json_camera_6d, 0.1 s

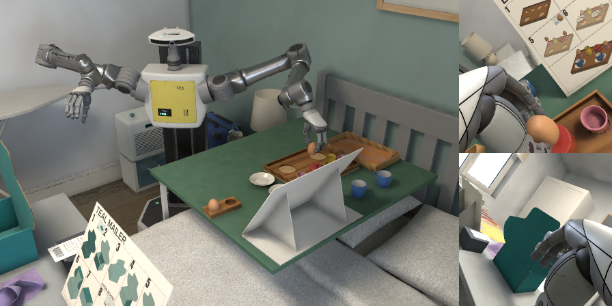R -607 -144 1820, -5 99 -13, -11 -14 -98, 69, tips 12 8 134, 25 94 136, 7 93 135, -11 94 131. L 341 -26 1816, 1 88 47, -60 -37 71, 32, tips 14 -24 134, 26 -72 135, 7 -71 135, -11 -46 62. Base. Camera 978, -1 -88 -47
{"right": {"position": [-0.607, -0.144, 1.820], "rotation": [0.993, 0.040, -0.113, -0.107, -0.136, -0.985], "gripper": 0.069, "thumb": [0.012, 0.008, 0.134], "index": [0.025, 0.094, 0.136], "middle": [0.007, 0.093, 0.135], "ring": [-0.011, 0.094, 0.131]}, "left": {"position": [0.341, -0.026, 1.816], "rotation": [-0.802, 0.288, -0.523, -0.597, -0.372, 0.711], "gripper": 0.032, "thumb": [0.014, -0.024, 0.134], "index": [0.026, -0.072, 0.135], "middle": [0.007, -0.071, 0.135], "ring": [-0.011, -0.046, 0.062]}, "base": [0.000, 0.000, 0.000]}

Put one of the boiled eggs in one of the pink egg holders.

{"right": {"position": [-0.607, -0.144, 1.820], "rotation": [0.993, 0.039, -0.114, -0.108, -0.136, -0.985], "gripper": 0.069, "thumb": [0.012, 0.009, 0.134], "index": [0.025, 0.094, 0.136], "middle": [0.007, 0.094, 0.136], "ring": [-0.011, 0.094, 0.131]}, "left": {"position": [0.369, -0.034, 1.831], "rotation": [-0.791, 0.295, -0.536, -0.611, -0.368, 0.701], "gripper": 0.017, "thumb": [0.012, -0.031, 0.132], "index": [0.025, -0.070, 0.135], "middle": [0.006, -0.067, 0.134], "ring": [-0.011, -0.045, 0.063]}, "base": [0.000, 0.000, 0.000]}
